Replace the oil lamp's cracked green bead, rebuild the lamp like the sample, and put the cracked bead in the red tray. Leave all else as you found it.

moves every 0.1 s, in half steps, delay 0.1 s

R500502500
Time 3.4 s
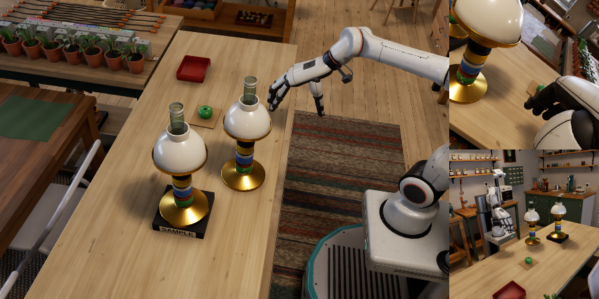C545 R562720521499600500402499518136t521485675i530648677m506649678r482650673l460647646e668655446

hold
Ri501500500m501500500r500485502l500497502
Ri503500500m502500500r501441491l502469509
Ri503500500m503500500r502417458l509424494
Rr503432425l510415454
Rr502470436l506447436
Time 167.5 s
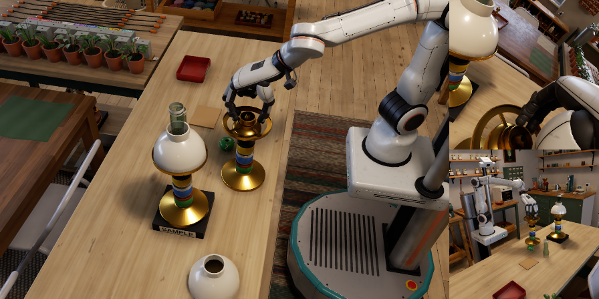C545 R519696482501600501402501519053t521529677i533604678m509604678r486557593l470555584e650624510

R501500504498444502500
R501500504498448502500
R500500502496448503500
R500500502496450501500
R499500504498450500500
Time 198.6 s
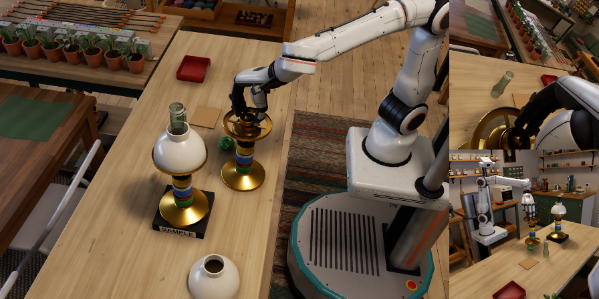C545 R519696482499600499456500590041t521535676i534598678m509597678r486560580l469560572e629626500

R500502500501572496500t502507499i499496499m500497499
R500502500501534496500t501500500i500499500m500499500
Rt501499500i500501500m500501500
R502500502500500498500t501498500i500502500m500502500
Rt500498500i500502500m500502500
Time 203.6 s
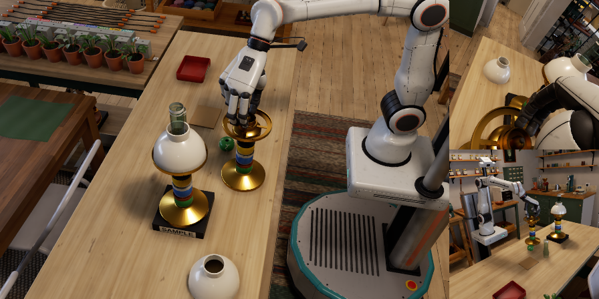C545 R518696483501600500434501425041t520535676i534598678m509596677r486558584l470558576e640624509

R506502501503556504500
R506502501502554502500
R506504501502552500500t504512497i499492498r500502498l500501499
R506504499502550500500
R506504499502550502500
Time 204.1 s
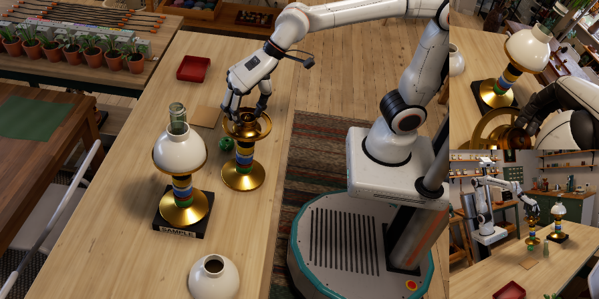C545 R519696483501600499405501468041t520535676i534598678m509597678r486559580l469560573e651624510

R506504499502552502500
R504504499502554500500
R504502499502554500500
R504502497504556499500
R504502497504560497500
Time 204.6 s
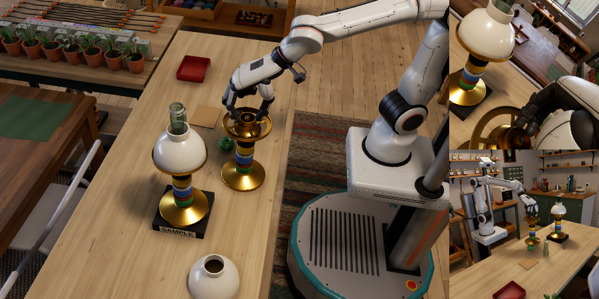C545 R519696483500600499402500518041t521535676i534598678m509597678r486560580l469560572e651624511

R504502497502572498500
R502502498502584500500
R502502498502592500500
R502502498502594498500
R500502498502594498500
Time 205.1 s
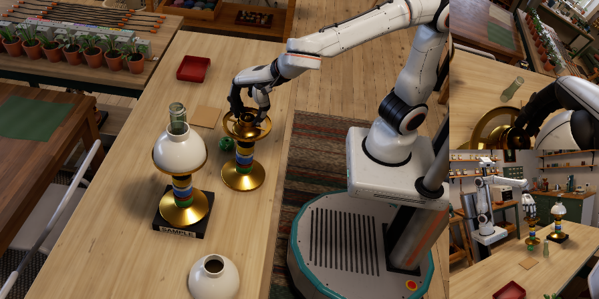C545 R519696483499600499441500581041t522535676i534598678m509596678r486560580l469560572e634624503

R500502498502594498500
R500502498501574496500t501506499i499496499m500497499
R500502498501532496500t501500500i500501500m500499500
R500502500500508498500t501499500m500501500
Rt501498500i500501500m500501500
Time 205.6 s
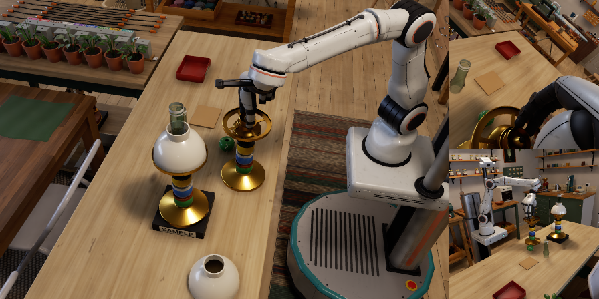C545 R519697482500600500496500600043t521534676i534599678m509598678r486560580l469560572e618629495

Rt501498500i500502500m500502500
Rt500497500i500503500m500502500
Rt500498500i500503500m500503500
Rm500502499
Rm500502500r500499501l500499501
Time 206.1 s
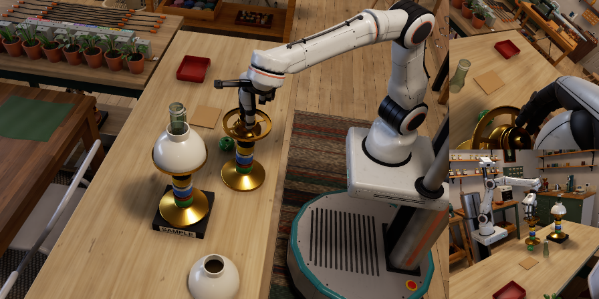C545 R519697482500600500496500600050t521531676i534603678m509601678r486560580l469560572e618629495

R503500504500480500500t500499500m500502500r500500505l501497504
R503500504500442500500r500499505l501496506
R504500503500414500500t500499501r500498510l500499506
R506500503498404500500l500499504
R504500503498404500500r500499506
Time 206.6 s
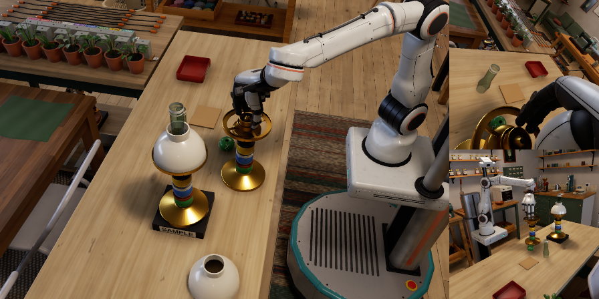C545 R519697482502600500443501583053t521530677i534603678m509603678r486557590l469557580e633625503

R504500501498404502500r500500503l501500502
R504500501497410504500r500500502l501500502
R503500504497424504500l501500502
R503500504496438503500l500500502
R502500502496444503500l500500502
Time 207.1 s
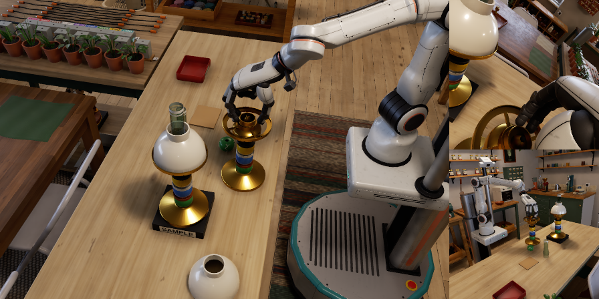C545 R519697482501600501402501519052t521530677i534603678m509603678r486557593l470556583e650624510

R500500502496444503500
R501500504498446502500
R501500504498450500500
R500500502496450501500
R500502502496448501500
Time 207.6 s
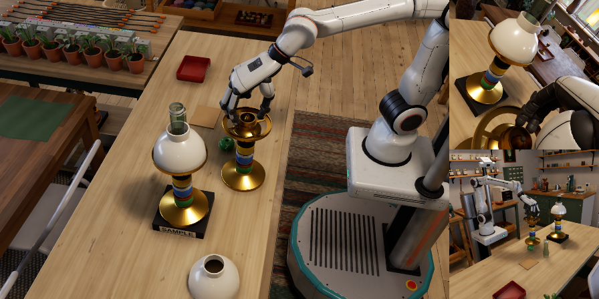C545 R519697483501600501405501470052t521530677i534603678m509603678r486557593l470556584e651624510

R500502502498448500500
R500500500496448501500
R500500500496446501500
R500502502498458500500t500506500i500495500m500495500
R500502502498480498500
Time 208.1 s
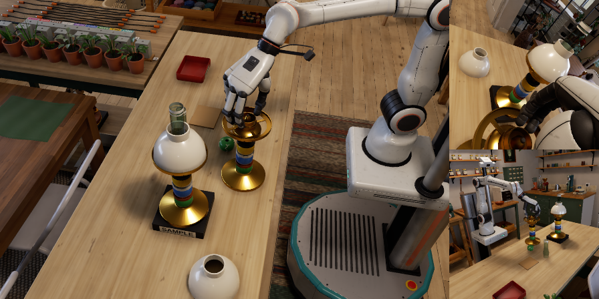C545 R519697483499600501429500430050t521531677i534602678m509602678r486557593l470556584e642624509

Rt500505500i500495500m500495500
Rt500499500i500499500m500495500
Rt500504499i499498499m500499499
R502502502500500500500t501510498i499496499m500497499r500501497l501500498
R502502502500512500500t501515497i499494499m500495498r500500496l501501496
R502502502500534500500i499493499m500494498r500500496
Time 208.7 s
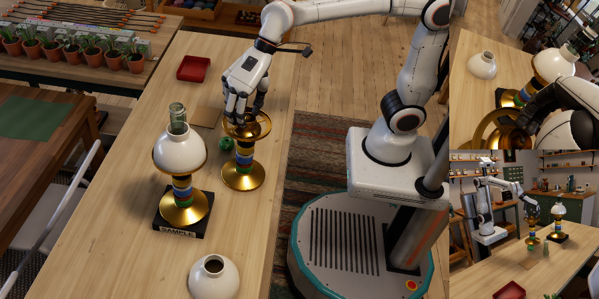C545 R519697483500600500430500429043t521535677i534599678m509599678r486558592l470556583e641624509

R502502502500550500500t501514497m500494498r499500496l501501496
R504502501502556502500r499500496l500501497
R504502501502554502500r500501496l500501497
R504502499502550502500r500501496l500501497
R502502502502550500500
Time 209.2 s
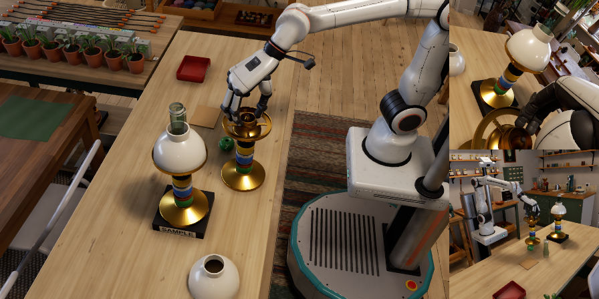C545 R519697483500600499405500468042t520536676i534599678m509599678r486558585l470558577e651624510

R502502502502550500500t502513497m499493498r500501496l500501497
R502502502504550499500
R502502500504552499500r500501497l500501497
R502502500502552500500i499492498r499502498
R502502502502536500500
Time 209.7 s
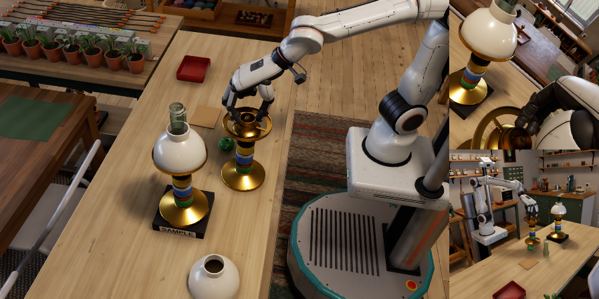C545 R519697482500600500401500516041t521536676i534599678m508598678r486559580l469560573e651624511

R500502502502516500500
hold
hold
R502500502500514500500
R502500502500528500500t503515497r500501500
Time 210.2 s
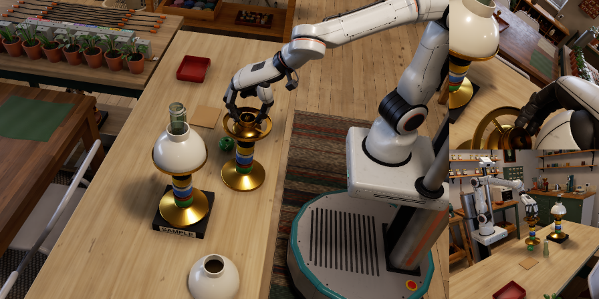C545 R519697482500600500404500529041t521535676i534598678m508598677r486560579l469560572e649624510

R500500502500532500500t503516497i499492499m500493498
R500500502500532500500
R502500502502532500500
R502502502502532498500
R500502502500534498500
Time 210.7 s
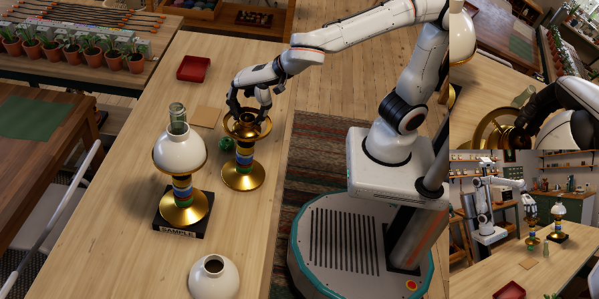C545 R519697482499600500417499556041t521536676i534598678m508597678r486561580l469560572e644623508

R500502502500534500500
R502500502502532500500
R502500502502532498500
R500502502500532498500
R502502502500534498500
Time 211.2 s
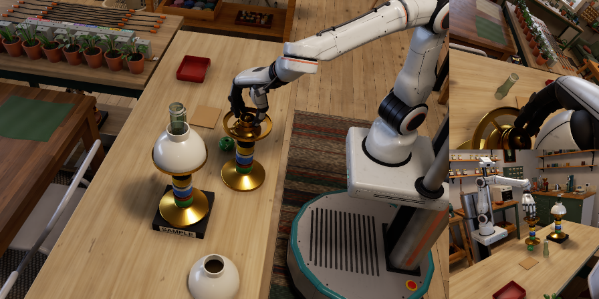C545 R519697482500600500439500579041t520536676i535598678m508597678r486561580l469560572e635624504

R502500502500534500500
R502500502500532500500
R502500502500524498500
R502502502502516498500
R502500502500500500500
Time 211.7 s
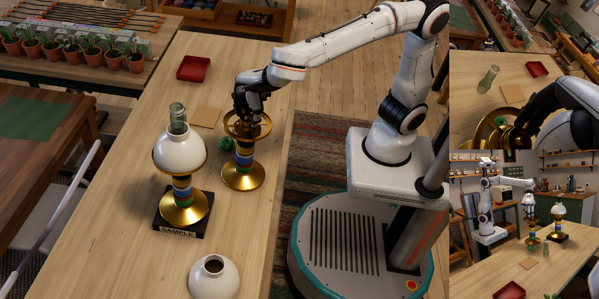C545 R519697482500600500462500593041t519536676i535598678m508598678r486561580l469560572e628626500

Rt506516497i498492498
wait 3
Rt505515497
Rt502507499i499496499m500497499
Rt500499500i500501500m500501500
hold
Rt500499500i500502500m500502500
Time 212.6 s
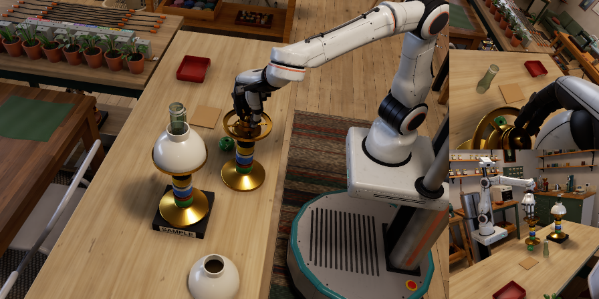C545 R519697482499600500461500592044t520534677i535600678m508599678r486561580l469560572e629626501

Rt500498500i500502500m500502500
R502498502t501497500i500503500m500503500
R502480502t501492500i500506500m500507500r500498506l500499502
R501458504t501498500i499501500m500501500r500498505l501497507
R493444509500496500500t501497500i499502500m500502500r500496506l501498505
R482444517500490500500r500498507l501498507
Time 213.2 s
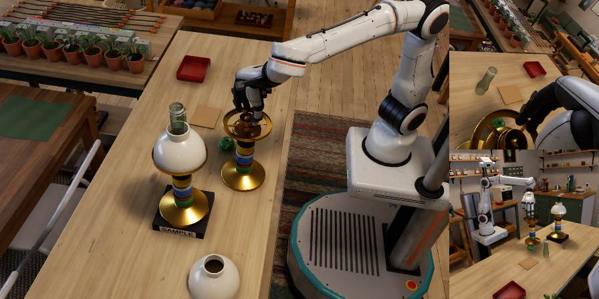C545 R519690482499600500461500592054t520529677i534604678m508604678r486559585l469557577e629625501

R471464526500480500500r500499506l501499506
R462488533500470500500m501501500r500501505l501499506
R455500538498464500500r500500503l500500503
R449502541498462502500r500500502l500500501
R449502543498462502500
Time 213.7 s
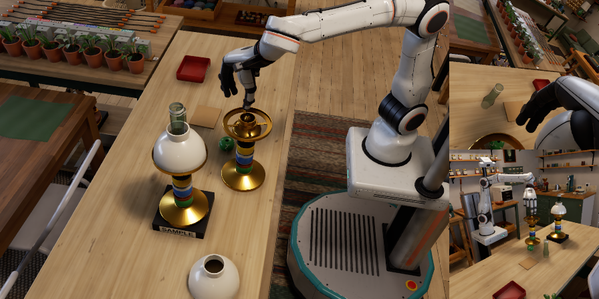C545 R508684490501600499439501579057t521528677i534605678m509605678r486557593l469556584e629625503

R451502541498464502500r500500501
R451502541499464504500
R451506541499464504500
R455508538499464504500
R455510538499464504500
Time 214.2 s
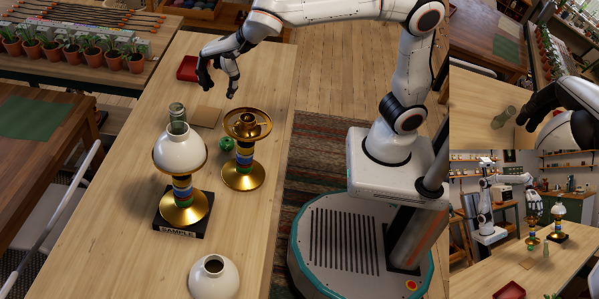C545 R494684501502600499415502553057t521527677i534605678m509606678r486557594l469556584e625626506

R453514541499462504500
R449522543499462504500
R445530544499464504500
R444538546499464504500
R444544546498464502500
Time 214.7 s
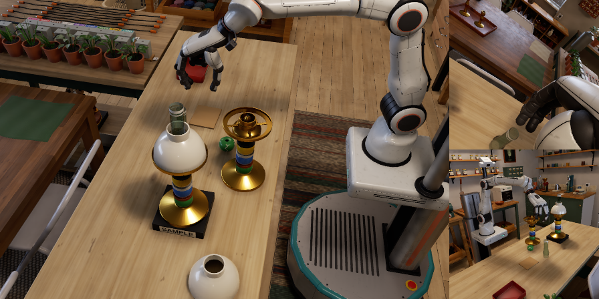C545 R480690511501600499402501520057t521527677i534605678m509606678r486557594l469556584e614629510

R449546543498464502500
R458546536499464504500
R469548526499468504500
R475566522498480502500
R476586519498492502500
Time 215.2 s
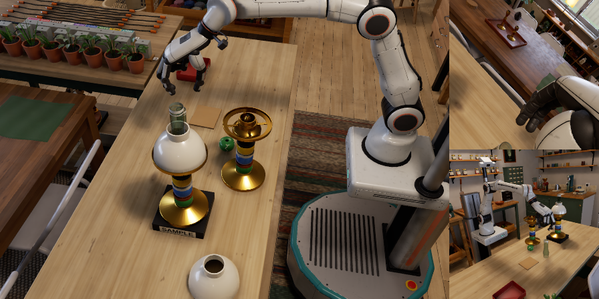C545 R468702521501600500401501488057t521527677i534605678m509606678r486557594l469556584e600636516

R487580512
R499558504
R502528502
R502510502
hold
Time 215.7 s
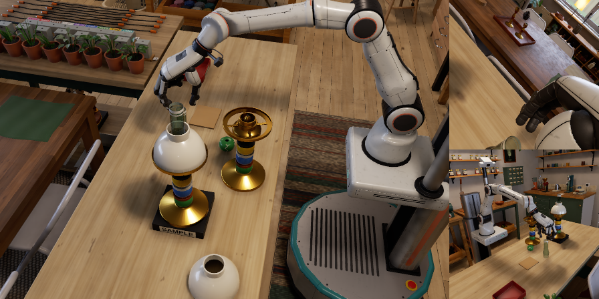C545 R465717523501600499401500486057t521527677i534605678m509606678r486557594l469556584e597638518

hold
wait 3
R502500498
hold
hold
hold
